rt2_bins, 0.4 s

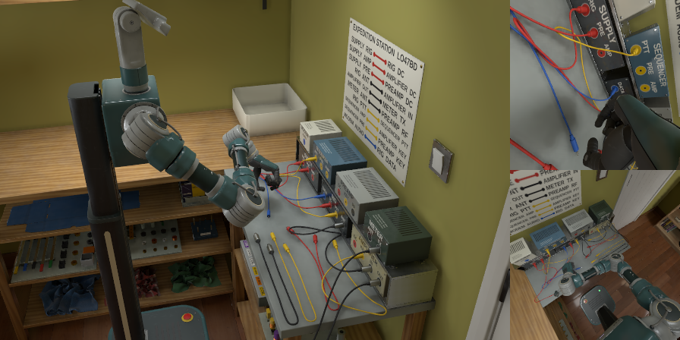R 447 14 72, -4 -46 -89, 99 11 -10, 9, tips 17 30 106, 18 64 108, 7 43 74, -10 40 66, -22 39 59. Base. Camera 72 -1411 1031, 19 84 -51, 97 -23 -1

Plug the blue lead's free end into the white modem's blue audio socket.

0 119 106 102 113 109 70 232 128 128 128 128 128 128 128 128 128 128 128 128 128 128 128 128 128 128
